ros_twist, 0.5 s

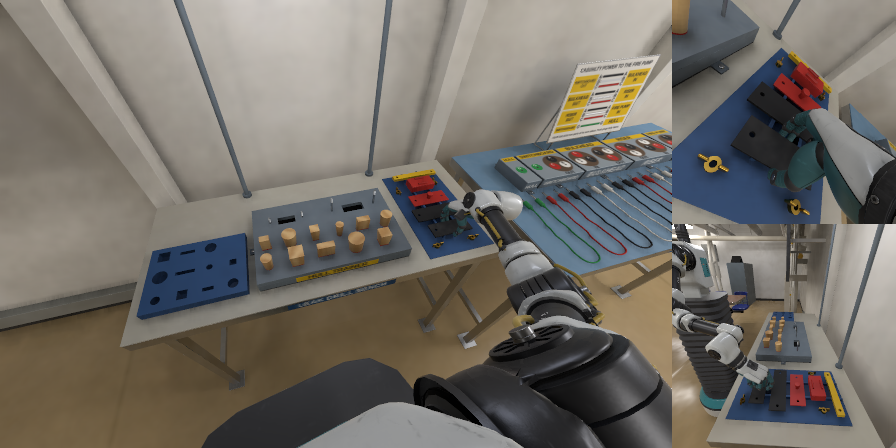R 441 -624 0, 0 0 -100, 99 -13 0, 50, tips 15 14 124, 23 79 125, 6 79 125, -10 40 63, -21 39 57. Base. Head -23 49. Camera 63 -37 672, 61 -25 -75, -39 -92 0

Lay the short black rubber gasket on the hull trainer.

twist: {linear: {x: 0.000, y: 0.000, z: 0.085}, angular: {x: 0.00, y: 0.00, z: 0.00}}
gripper: {position: 0.034}
thumb: {thumb_x: 0.000, thumb_y: 0.002, thumb_z: -0.002}
index: {index_x: 0.000, index_y: -0.006, index_z: -0.002}
middle: {middle_x: -0.001, middle_y: -0.007, middle_z: -0.002}
ring: {ring_x: 0.000, ring_y: 0.000, ring_z: -0.009}
little: {little_x: -0.001, little_y: 0.002, little_z: -0.007}
cmd_vel: {linear: {x: 0.000, y: 0.000}, angular: {z: 0.000}}
head: {pan: 0.00, tilt: 0.00}
